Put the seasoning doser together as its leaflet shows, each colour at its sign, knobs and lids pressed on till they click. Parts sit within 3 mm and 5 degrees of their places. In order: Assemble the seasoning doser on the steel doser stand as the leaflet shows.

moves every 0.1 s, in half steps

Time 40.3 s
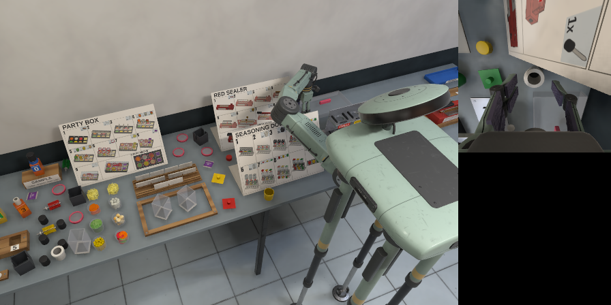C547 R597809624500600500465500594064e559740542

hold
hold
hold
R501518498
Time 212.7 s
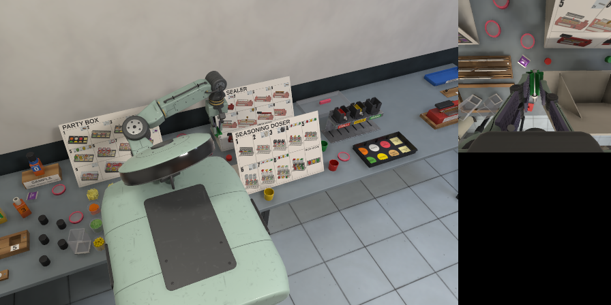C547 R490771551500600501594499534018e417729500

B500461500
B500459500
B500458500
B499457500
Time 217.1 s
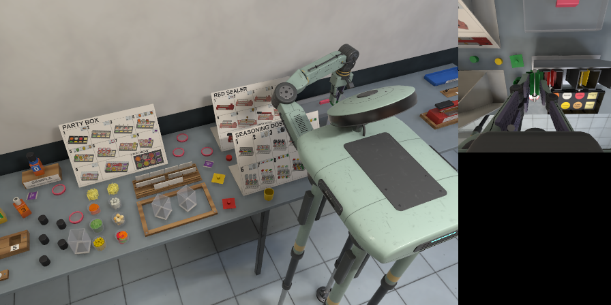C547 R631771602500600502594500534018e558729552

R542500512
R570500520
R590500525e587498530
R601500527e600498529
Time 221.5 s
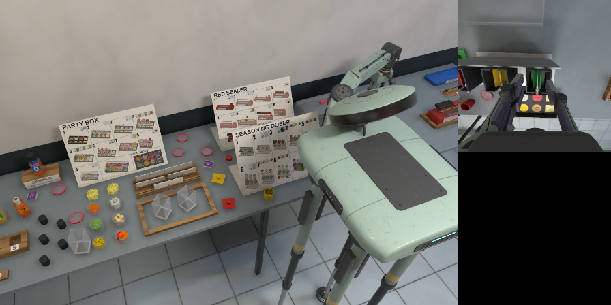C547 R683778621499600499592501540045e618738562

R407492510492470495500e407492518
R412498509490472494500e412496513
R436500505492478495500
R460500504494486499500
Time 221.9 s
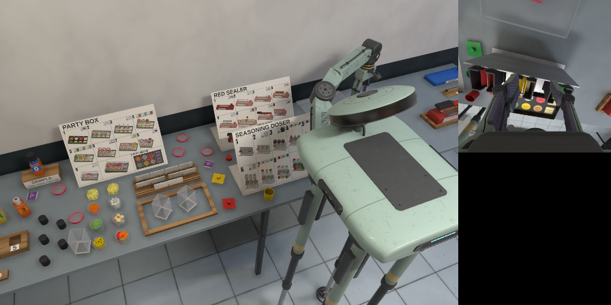C547 R666777622504600494582500557058e600737565

R482502503497494501500
R494502501
hold
hold
hold
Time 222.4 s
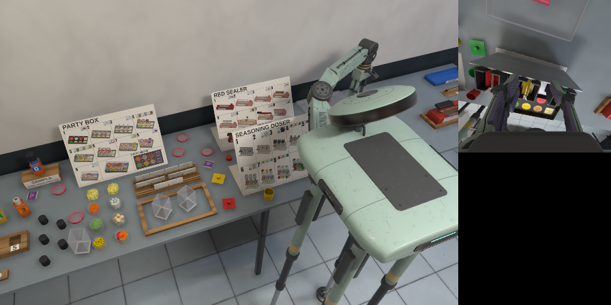C547 R663778622504600493581501559058e598737565

B500504500
B501511500
B502518500
B502525500
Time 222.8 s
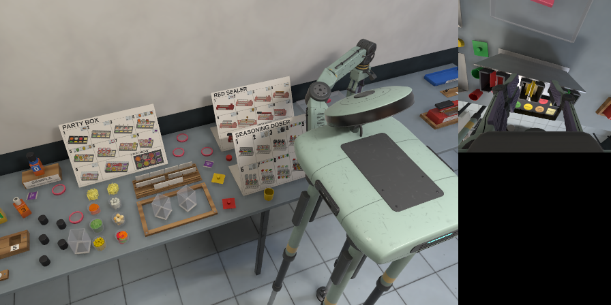C547 R659778621504600493581501559058e595737564

B502531500
B502536500
B503539500
B503541500
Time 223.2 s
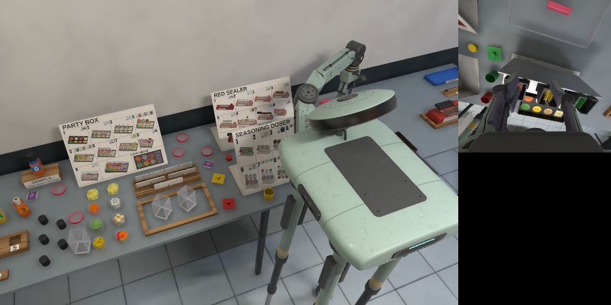C547 R646778617504600493581501559058e581737559

B503540500
B503539500
B503536500
B502531500
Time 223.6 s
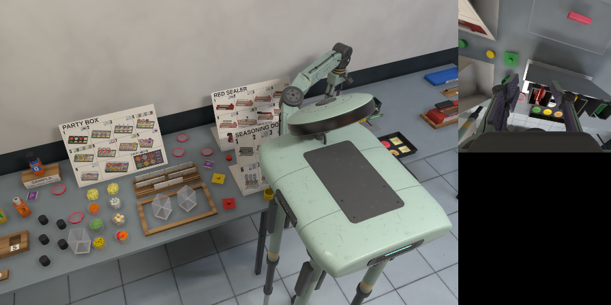C547 R629777612504600493581501559058e565737555

B502526500
B502520500
B501512500
hold
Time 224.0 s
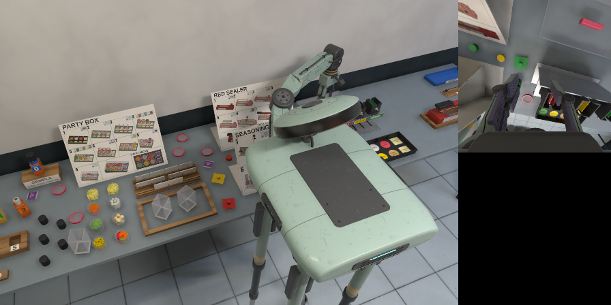C547 R621777610504600493581501559058e556737552

hold
hold
hold
hold
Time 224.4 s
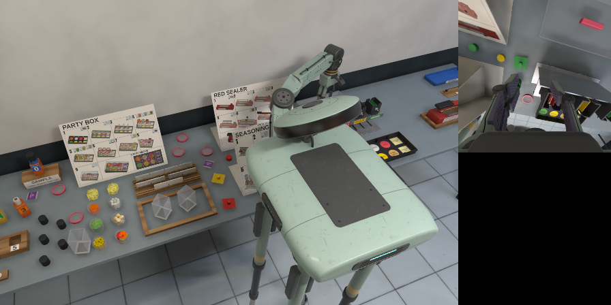C547 R621778610504600493581501559058e556737552

hold
R496502500500498500500
R479508496500492500500
R454516490500484500500
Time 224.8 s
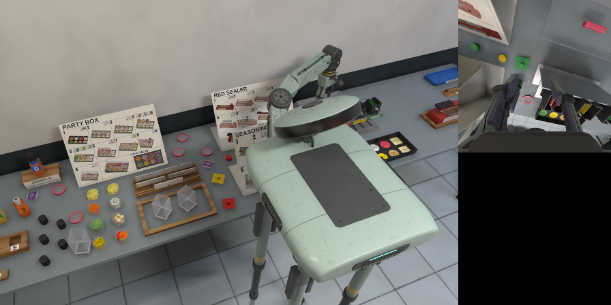C547 R618779609504600493578501562058e554737552

R427524485502474501500
R405530483502466501500e385496485
R391530482503462502500e381492476
R389528481502462504500e391490468
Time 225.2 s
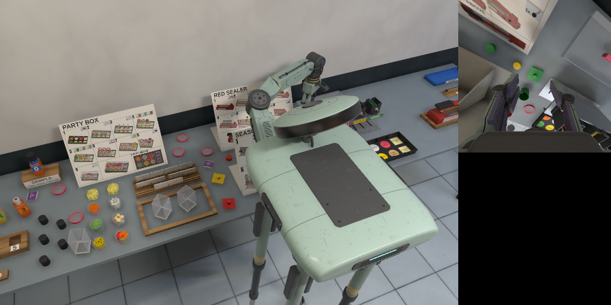C547 R598785605504600497560500580058e531737549

R393526476502464504500e399490461
R395526468502468504500e403494456
R403524452502476504500e401518458
R412524436501484503500e404526454
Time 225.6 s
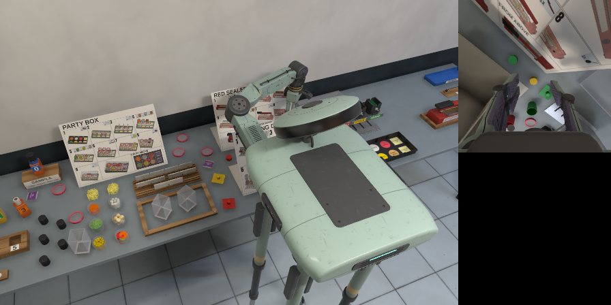C547 R577790596502600500543499591058e510737540

R427526431501494503500e417516451
R441530435e433508452
R465530455498500503500
R481528477
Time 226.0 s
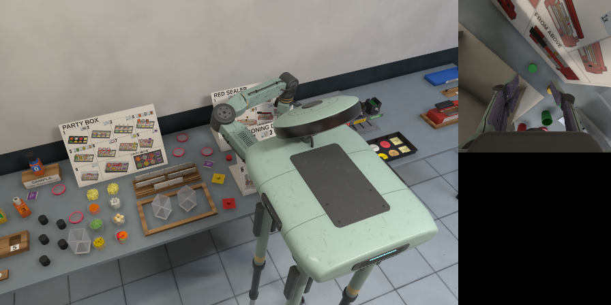C547 R567796584500600501541499591058e495739530

R495516492
R499506497
hold
hold
hold
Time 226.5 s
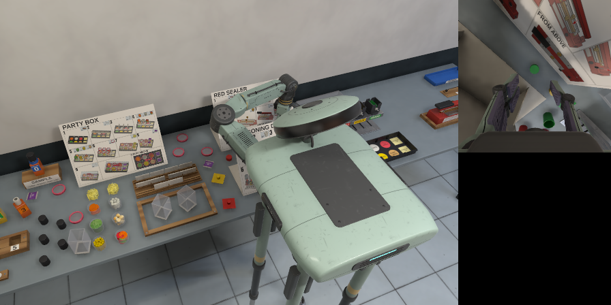C547 R566798584500600500541500591058e494740529

Re502488497
Re507462488
R500500500e512444481
Re517440480
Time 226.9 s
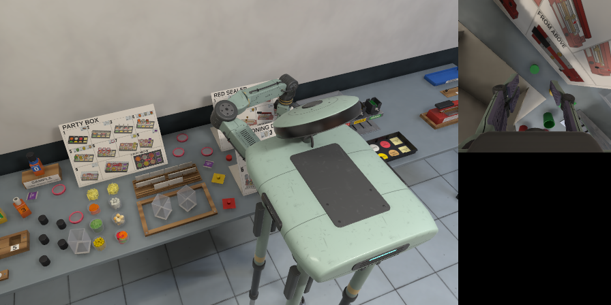C547 R566798584500600500541500591058e496734527

Re519442481
Re514458485
hold
hold
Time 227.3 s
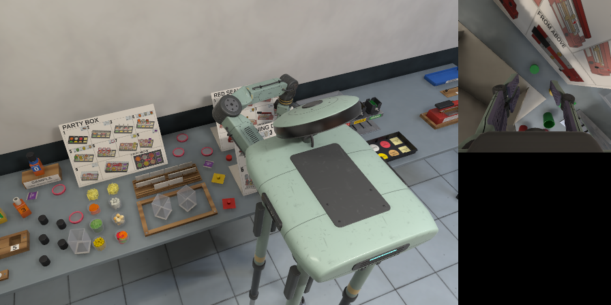C547 R566798584500600500541500591058e499725525

R500520500500502500486e491522506
R498542499e483546516
R498564499e475572522
R498574499e479574522
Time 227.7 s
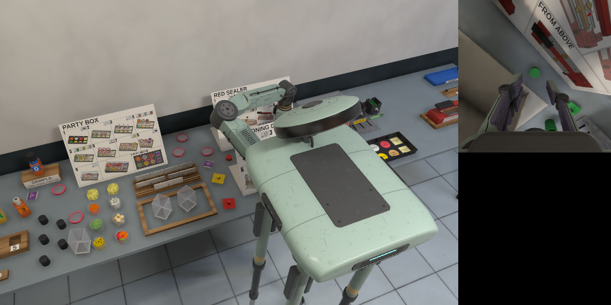C547 R566808584500600500542500591044e496734528

R500572500e488552516
R500566500e494534510
R500554500e497524508
R500548500e496524507
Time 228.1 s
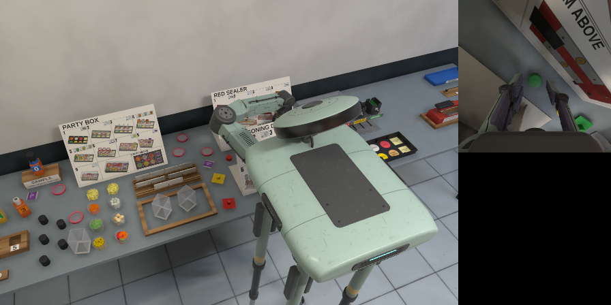C547 R566821584500600500542500591044e495743531

R500536500501500498500e497518505
R501528498
R500514500
hold
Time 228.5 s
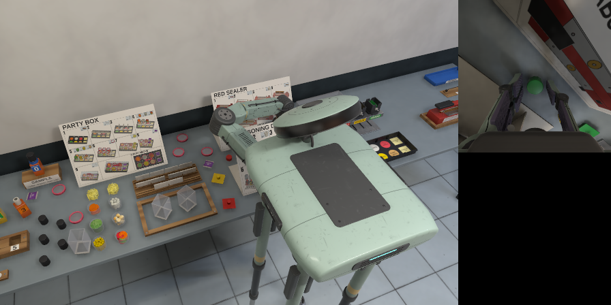C547 R566826584501600500542500591044e494746532

hold
R500500500500500500482
hold
hold
hold
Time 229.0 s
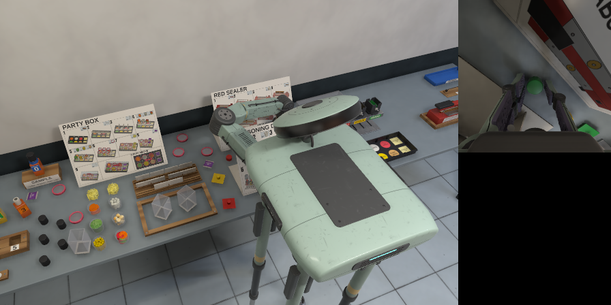C547 R566826584501600500542500591033e494746532

hold
hold
R500488500
R500468500
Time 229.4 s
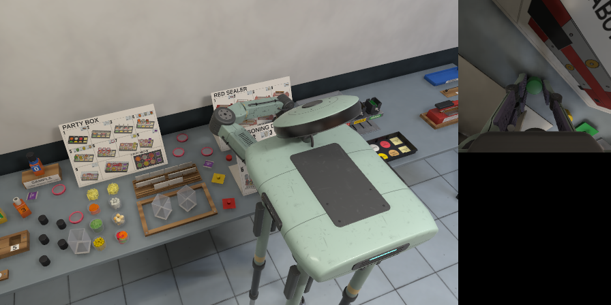C547 R566824584501600500542500591029e494746531

R500450500
R499442502e504470490
R511438509503502507500e516480505
R532436524508506514500e540488530
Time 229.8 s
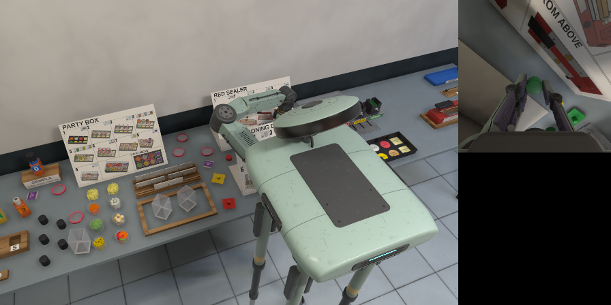C547 R567811585498600502543499590029e495741530

R553436540511510521500e569494552
R565436550514512527500e591486559
R571436553516514531500
R574434555519514530500
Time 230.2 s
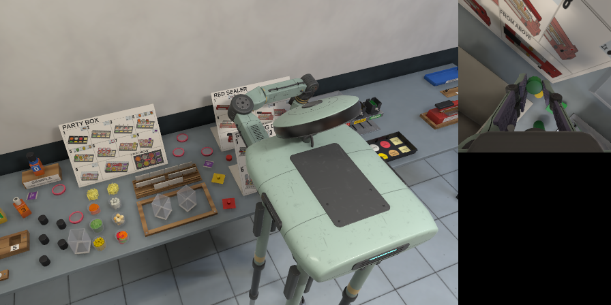C547 R581798596479597512551500586029e513737542

R574438555522516530500
R576438559522516530500e620462523
R576438559523516531500e621466514
R576438559524516529500e618476507
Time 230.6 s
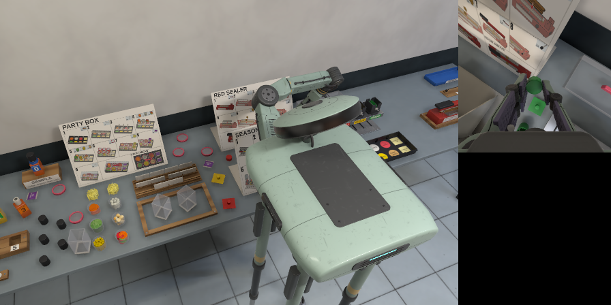C547 R596784608460587529560501580029e538730548

R573442557524516526500e609484502
R566446553523514524500e598488497
R555456544521512520500
R538470530515508514500
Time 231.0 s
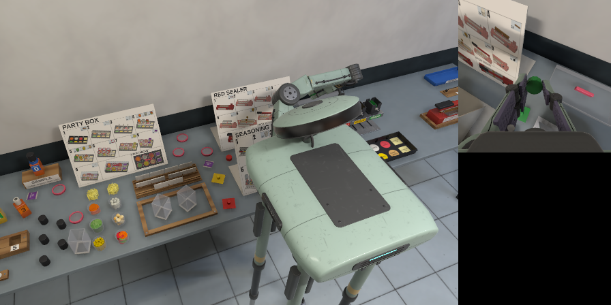C547 R609774619451575544567500574029e559728548

R520486517509506508500
hold
hold
hold
